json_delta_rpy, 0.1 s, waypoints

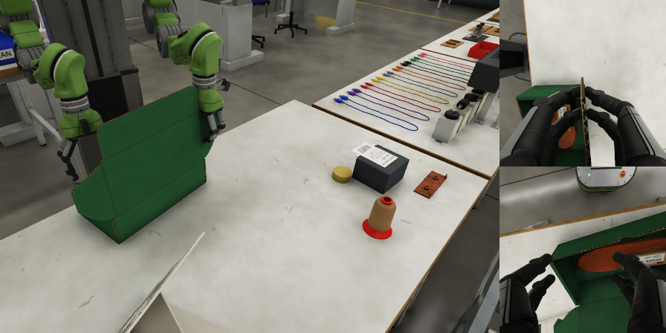R 436 -182 127, 17 0 -99, 0 100 0, 90, tips 18 -53 147, 18 53 147, -18 53 147, -18 -54 147. L 507 108 153, 0 0 -100, 97 23 0, 0, tips 18 8 146, 18 -6 146, -18 -1 144, -18 13 143. Base. Camera 1234 -297 663, -64 49 -60, 59 81 3

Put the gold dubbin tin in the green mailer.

{"right": {"position": {"x": -0.5, "y": 0.2, "z": 0.3}, "rotation": {"roll": -0.1, "pitch": -0.5, "yaw": 0.0}, "grip": 0.72, "thumb": {"thumb_x": 0.0, "thumb_y": -0.3, "thumb_z": -0.8}, "index": {"index_x": 0.0, "index_y": -0.4, "index_z": -0.1}, "middle": {"middle_x": 0.0, "middle_y": 0.3, "middle_z": 0.0}, "ring": {"ring_x": 0.0, "ring_y": 0.2, "ring_z": 0.0}}, "left": {"position": {"x": 23.0, "y": 84.0, "z": 0.3}, "rotation": {"roll": 0.3, "pitch": -0.4, "yaw": 2.0}, "grip": 0.01, "thumb": {"thumb_x": -0.1, "thumb_y": -16.3, "thumb_z": -8.2}, "index": {"index_x": 0.0, "index_y": 20.1, "index_z": -11.3}, "middle": {"middle_x": 0.0, "middle_y": 15.0, "middle_z": -8.6}, "ring": {"ring_x": 0.0, "ring_y": -10.3, "ring_z": -4.1}}, "base": {"forward": -0.5, "left": -0.1, "turn_left": 0.0}}
